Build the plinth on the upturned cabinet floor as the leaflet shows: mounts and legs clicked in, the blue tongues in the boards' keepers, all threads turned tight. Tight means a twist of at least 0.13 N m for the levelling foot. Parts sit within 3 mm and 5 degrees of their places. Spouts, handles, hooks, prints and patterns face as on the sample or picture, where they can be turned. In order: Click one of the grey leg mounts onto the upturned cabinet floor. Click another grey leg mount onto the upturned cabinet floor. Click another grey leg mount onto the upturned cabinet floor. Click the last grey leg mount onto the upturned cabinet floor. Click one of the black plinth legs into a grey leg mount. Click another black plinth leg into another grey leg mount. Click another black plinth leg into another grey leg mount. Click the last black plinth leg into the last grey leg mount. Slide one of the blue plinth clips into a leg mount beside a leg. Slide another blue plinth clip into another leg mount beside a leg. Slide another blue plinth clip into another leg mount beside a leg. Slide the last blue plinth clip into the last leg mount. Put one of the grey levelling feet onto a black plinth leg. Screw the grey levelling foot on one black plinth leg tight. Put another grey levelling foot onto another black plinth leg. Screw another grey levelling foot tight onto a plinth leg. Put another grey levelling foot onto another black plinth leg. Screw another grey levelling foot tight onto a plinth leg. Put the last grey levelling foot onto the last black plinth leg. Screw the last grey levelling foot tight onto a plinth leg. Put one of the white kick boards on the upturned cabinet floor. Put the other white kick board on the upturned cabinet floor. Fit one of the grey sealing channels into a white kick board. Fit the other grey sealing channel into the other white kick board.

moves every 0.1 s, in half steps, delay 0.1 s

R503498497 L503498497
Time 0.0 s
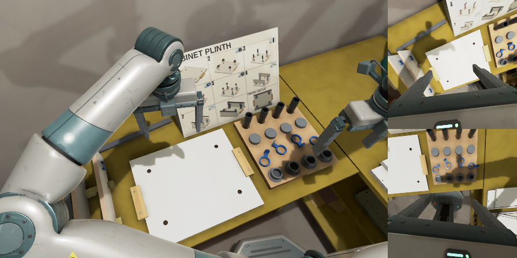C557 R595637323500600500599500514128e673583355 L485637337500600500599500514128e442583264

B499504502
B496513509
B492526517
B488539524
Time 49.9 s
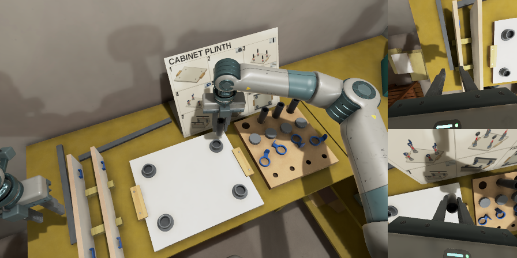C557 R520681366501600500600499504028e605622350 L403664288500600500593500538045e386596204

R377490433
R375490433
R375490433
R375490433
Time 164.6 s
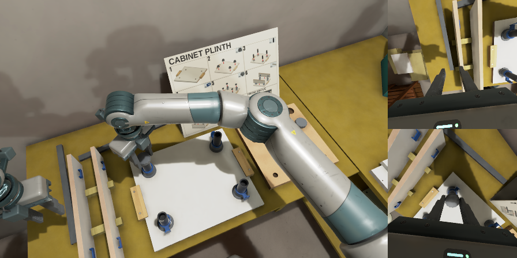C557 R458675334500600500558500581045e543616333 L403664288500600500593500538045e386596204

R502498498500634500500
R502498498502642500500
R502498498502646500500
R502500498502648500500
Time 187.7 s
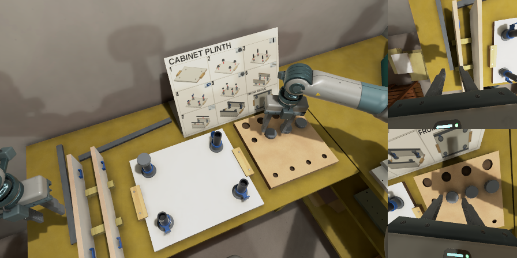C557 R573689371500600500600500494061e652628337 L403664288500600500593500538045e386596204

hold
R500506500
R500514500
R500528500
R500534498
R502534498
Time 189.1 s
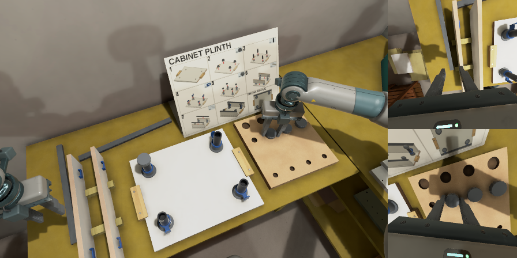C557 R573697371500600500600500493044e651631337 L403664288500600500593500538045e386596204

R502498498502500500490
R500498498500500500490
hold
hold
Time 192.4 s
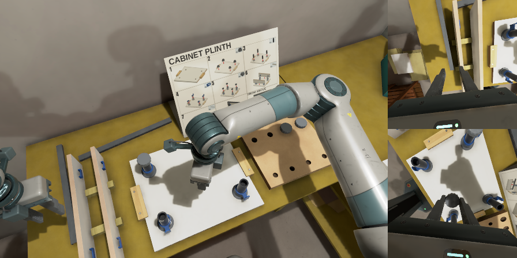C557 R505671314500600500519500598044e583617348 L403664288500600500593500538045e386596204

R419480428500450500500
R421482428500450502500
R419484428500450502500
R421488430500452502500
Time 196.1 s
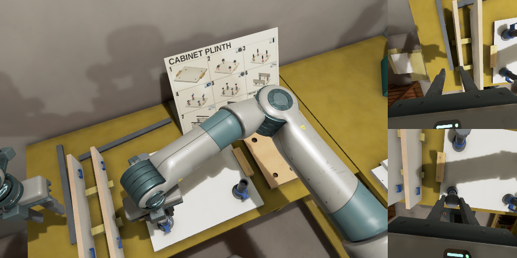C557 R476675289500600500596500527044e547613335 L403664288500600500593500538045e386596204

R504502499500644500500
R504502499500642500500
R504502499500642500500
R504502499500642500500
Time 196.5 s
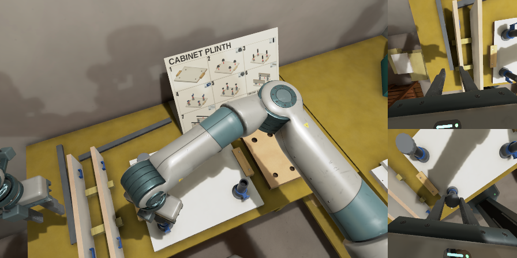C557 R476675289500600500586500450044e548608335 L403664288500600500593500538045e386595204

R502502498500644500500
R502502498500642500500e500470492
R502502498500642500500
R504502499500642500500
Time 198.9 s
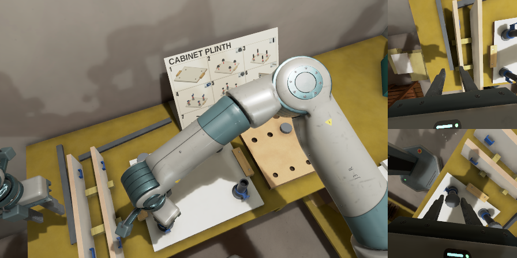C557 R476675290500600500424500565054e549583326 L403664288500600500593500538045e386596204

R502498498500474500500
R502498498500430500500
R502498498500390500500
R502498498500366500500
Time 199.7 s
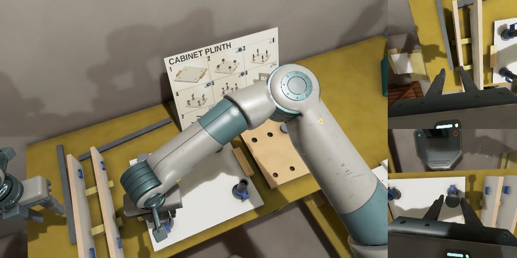C557 R476675289501600500405501470054e549591330 L403664288500600500593500538045e386596204

R502500498500352500500
R502500498500354500500
R502498498500354500500
R502498498500352500500e498534510
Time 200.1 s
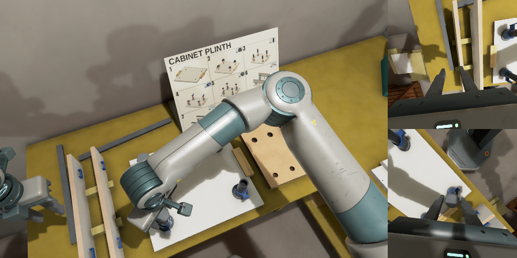C557 R476675289500600500458501409054e548599333 L403664288500600500593500538045e386596204

R502498500500352500500
R502498498500352500500
R502498498500354500500
R502498498500352500500
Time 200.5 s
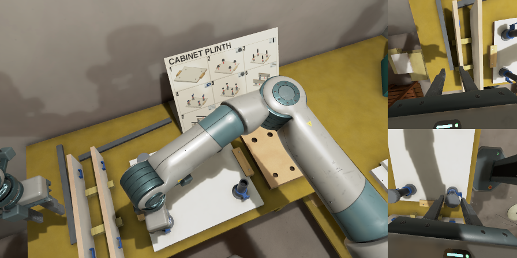C557 R476675289500600501539500408054e548604334 L403664288500600500593500538045e386595204

R502498500500352500500
R504498499500352500500
R502498498500354500500
R502498498500354500500
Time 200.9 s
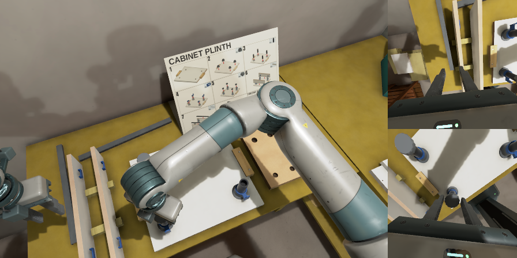C557 R476675289500600500597500477054e548610335 L403664288500600500593500538045e386595204

R502500498500352498500
R502500498500352498500
R502500498500352500500
R502498498500352500500
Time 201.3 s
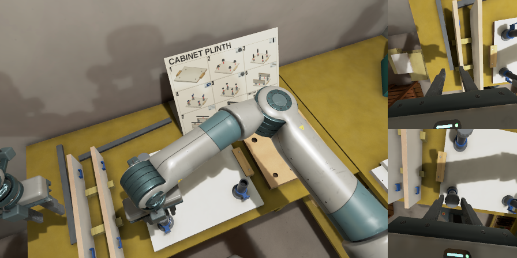C557 R476675289500600500588500548054e547613335 L403664288500600500593500538045e386595204

R502498498500352500500
R502498498500352500500
R502498498500378500500
R502498498500422500500
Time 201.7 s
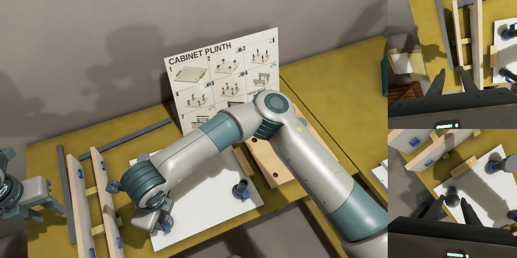C557 R476675289500600500516500599054e546618336 L403664288500600500593500538045e386595204

hold
hold
R502498500502496500487
hold
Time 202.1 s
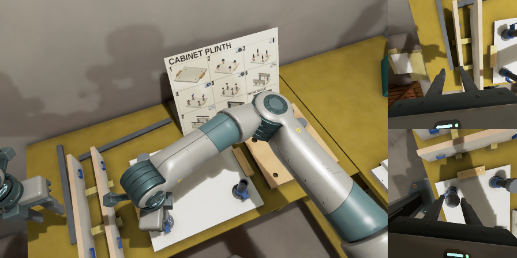C557 R476675289500600500500500600054e546618336 L403664288500600500593500538045e386595204

hold
hold
R504498499500526500500
R504498499500570500500e504488501
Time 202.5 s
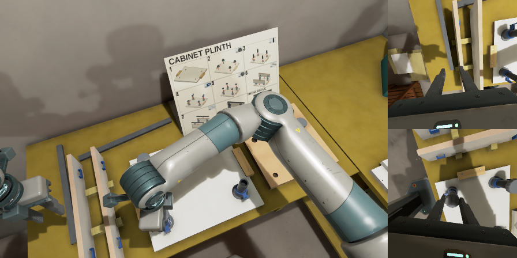C557 R476675289500600500500500600044e546618336 L403664288500600500593500538045e386595204

R504498499500610500500
R502498498502634500500
R502498498500644500500
R502498498500646500500
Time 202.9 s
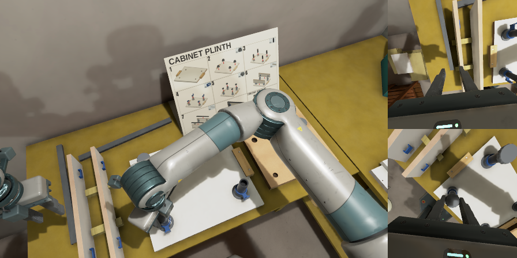C557 R476675289500600500556500583044e547616336 L403664288500600500593500538045e386596204

R504498501500648500500
R504498501500648500500
R504498499502648500500
R504498499502648500500
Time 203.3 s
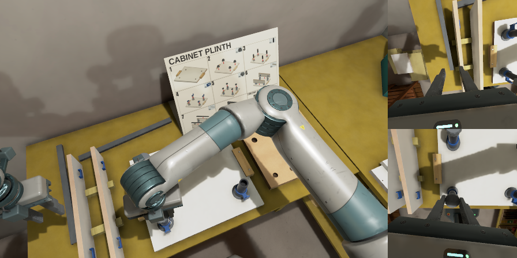C557 R476676289500600500599500514044e547613335 L403664288500600500593500538045e386596204

R504498499500648500500e501468494
R504498501500648500500
R504498501500648500500
R504498499500648500500
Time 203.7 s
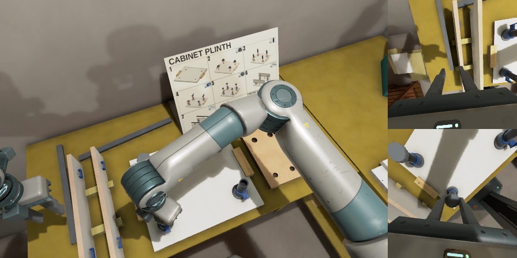C557 R476676289500600500570500429044e548607335 L403664288500600500593500538045e386596204

R504498499500648500500
R504498499500648498500
R504498499500646498500
R504498499500646500500
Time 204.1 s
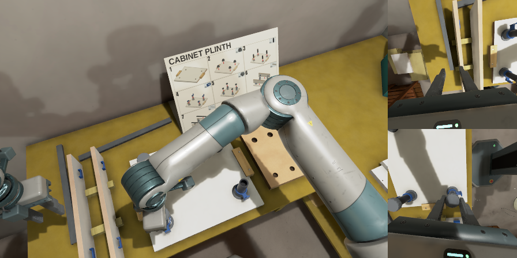C557 R476676289500600500505500400044e548603334 L403664288500600500593500538045e386596204

R504498499500648500500
R504498499500648500500
R502498498500648500500
R502498498500648500500
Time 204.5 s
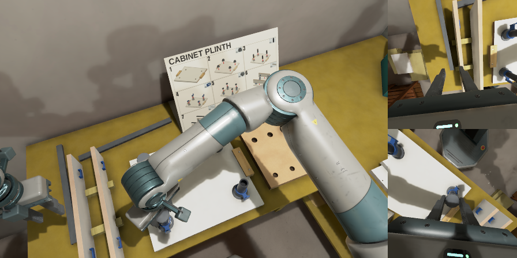C557 R476676289500600500422500437044e549596332 L403664288500600500593500538045e386596204

R502498498500648500500
R504498499500648500500e496454479
R504498499500648500500
R504498499500648500500
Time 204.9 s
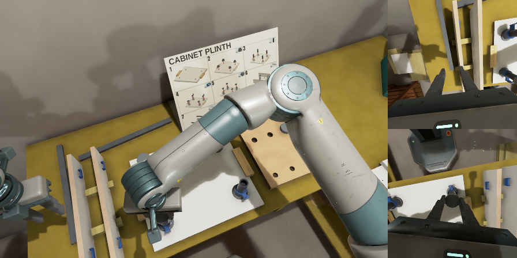C557 R476676289500600500400500505044e549591330 L403664288500600500593500538045e386596204

R502498498500622500500
R502498498500578500500
hold
hold
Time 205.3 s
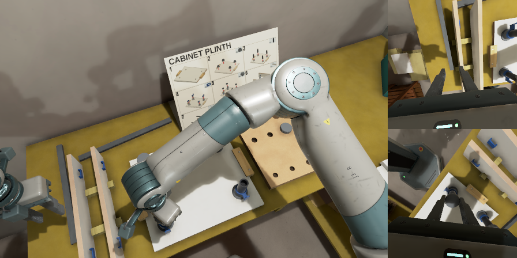C557 R476676289500600500423500564044e549584327 L403664288500600500593500538045e386596204

hold
hold
R504498499500500500510
hold
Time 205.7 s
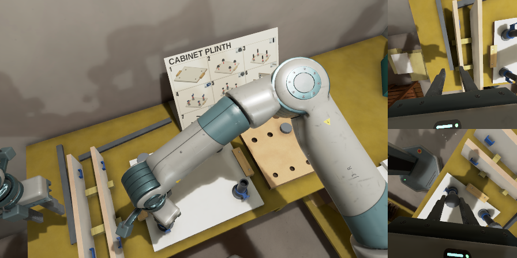C557 R476676289500600500424500565053e549584327 L403664288500600500593500538045e386596204

hold
R502498500
R502498500500492500500
R502498498500454500500
R502498498500410500500
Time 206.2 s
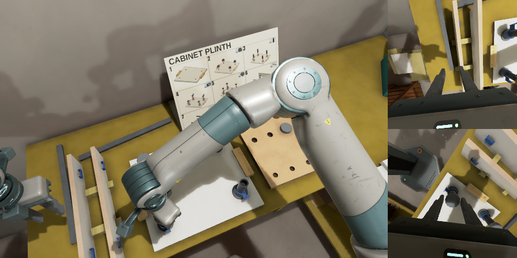C557 R476676289500600500422500563054e549585327 L403664288500600500593500538045e386596204

R502498498500376500500
R502498498500360500500
R502500498500354500500
R502500498500352500500
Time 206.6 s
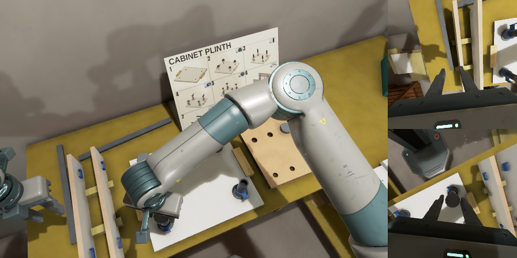C557 R476676289500600500401500511054e549590329 L403664288500600500593500538045e386596204

R502498500500352500500
R502498498500354500500
R502498498500354500500
R502498498500352502500
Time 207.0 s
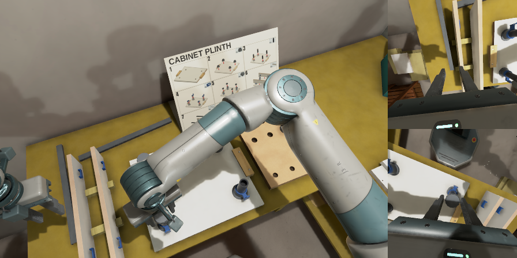C557 R476676289501600500425500434054e548597332 L403664288500600500593500538045e386596204

R502498498500352500500
R502498498500352500500
R502500500500352500500e495530505
R502498500500352500500
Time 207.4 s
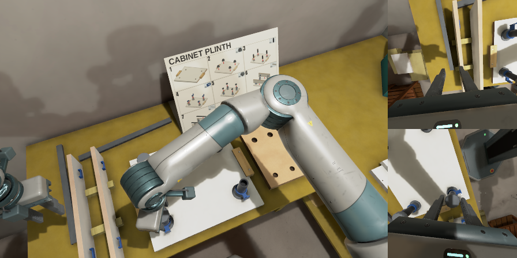C557 R476676289500600500499500400054e548603334 L403664288500600500593500538045e386596204

R502498498500354500500
R502498498500354500500
R504498499500352500500
R502500498500352500500
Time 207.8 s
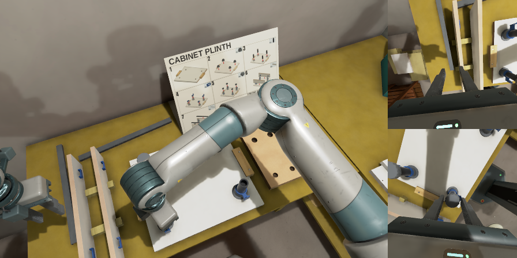C557 R476676289500600500580500439054e547609335 L403664288500600500593500538045e386596204

R502498498500352500500
R502498498500352500500
R502498498500352500500
R502498498500354500500
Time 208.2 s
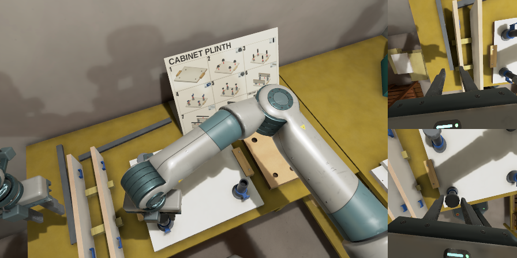C557 R476676289500600500600500508054e547612335 L403664288500600500593500538045e386596204

R502500498500354500500
R504498499500360500500
R502498498500398500500
hold
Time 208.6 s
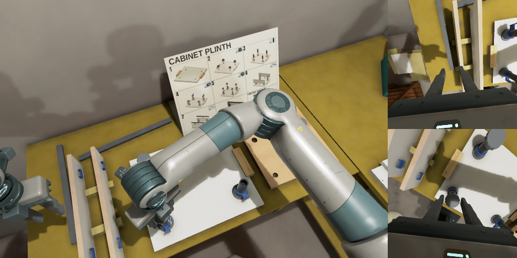C557 R476676289500600500562500579054e547616336 L403664288500600500593500538045e386596204

hold
R502498500502494500487
hold
hold
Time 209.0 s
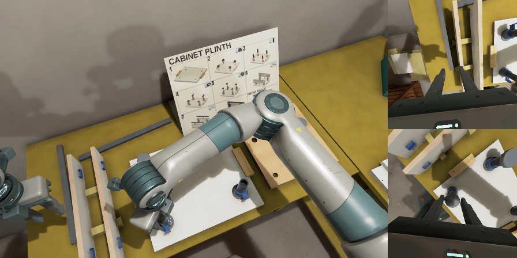C557 R476676289500600500541500591052e547617336 L403664288500600500593500538045e386596204

R504498499500500500500
R504498499500508500500
R502498498500546500500
R502498498500590500500
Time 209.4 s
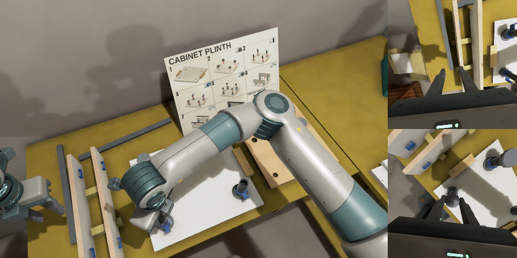C557 R476676289500600500543500590045e547617336 L403664288500600500593500538045e386596204

R502498498500624500500e502478498
R504500499500640500500
R504500499500644500500
R504500499500646500500
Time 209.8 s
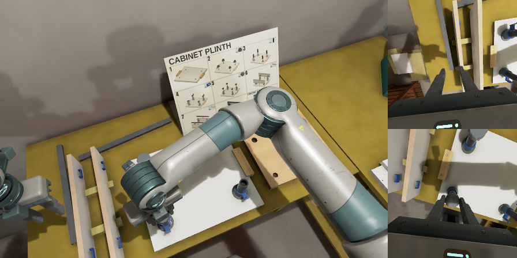C557 R476676289500600500590500544045e547614336 L403664288500600500593500538045e386596204

R502500500500648500500
R502500498500648500500
R504500499500648500500
R504500499500648500500
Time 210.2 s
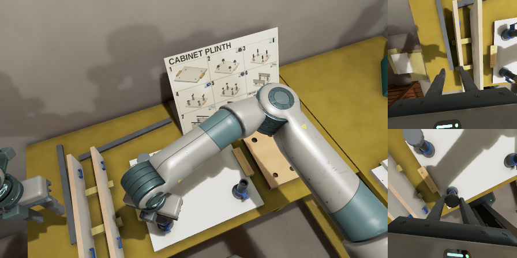C557 R476676289500600500593500463045e547611335 L403664288500600500593500538045e386596204

R504498499500648500500
R504498499500648500500
R504498499500648500500e500468492
R504498499500648500500
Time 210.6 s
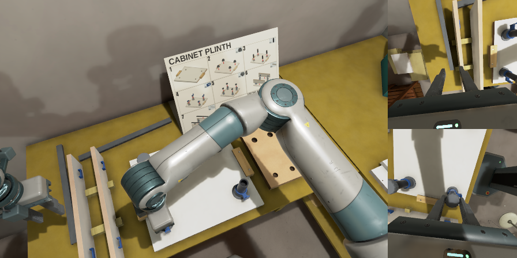C557 R476676289500600500535500406045e548607335 L403664288500600500593500538045e386596204

R504498499500648500500
R504498499500646500500
R504498499500646500500
R502498498500648500500
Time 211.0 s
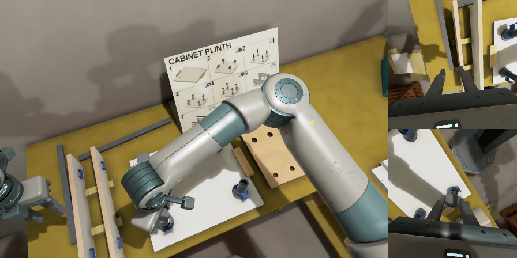C557 R476676289500600500454500411045e548601333 L403664288500600500593500538045e386596204

R502498498500648500500
R502500498500648500500
R504500499500648500500
R504500499500648500500e496454479
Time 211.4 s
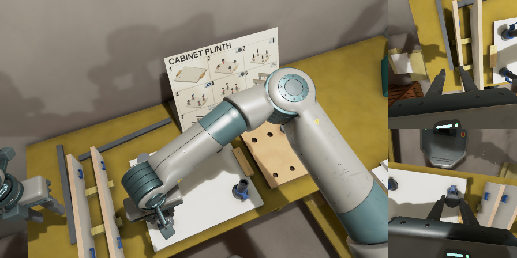C557 R476676289500600500403500474045e549595332 L403664288500600500593500538045e386596204

R504500499500648500500
R502500498500640500500
R502498498500600500500
R502498498500556500500
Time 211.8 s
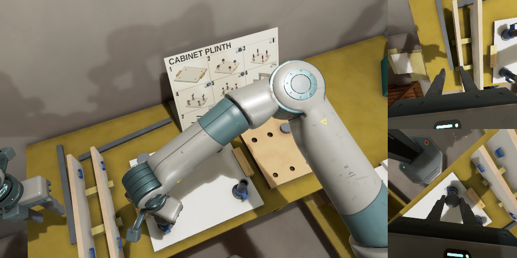C557 R476676289500600500415500552045e549587328 L403664288500600500593500538045e386596204

hold
hold
hold
hold
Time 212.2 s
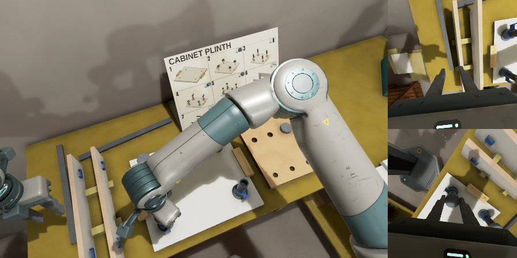C557 R476677289500600500424500565045e549585327 L403664288500600500593500538045e386596204

R504498499500500500510
R504498499500500500509
hold
hold
R502498500500476500500
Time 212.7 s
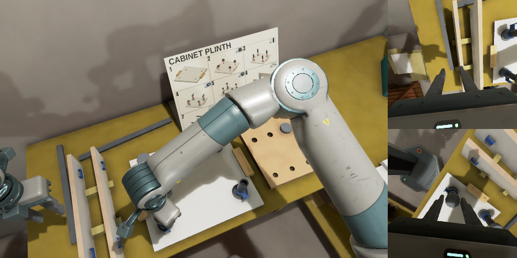C557 R476676289500600500424500565054e549585327 L403664288500600500593500538045e386596204

R502498500500432500500
R502498498500390500500
R502500498500366500500
R502500498500356500500
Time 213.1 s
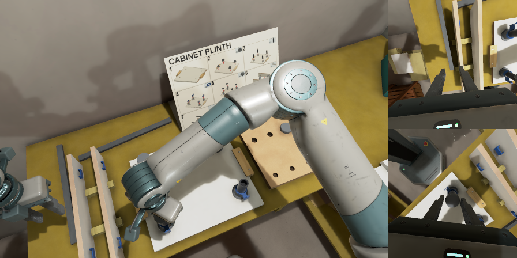C557 R476676289500600500408500540054e549588329 L403664288500600500593500538045e386596204

R502500498500354500500
R502498498500352500500
R502498498500352500500
R502498500500352500500
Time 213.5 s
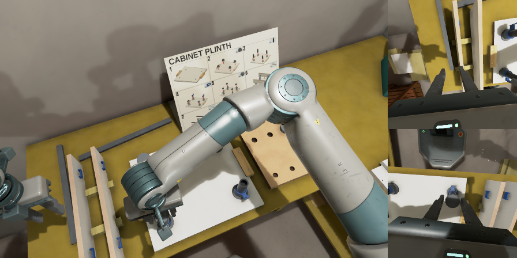C557 R476677289500600500408500460054e548596332 L403664288500600500593500538045e386596204

R502498500500354500500
R502498500500354500500
R502498498500352502500
R502500498500352500500
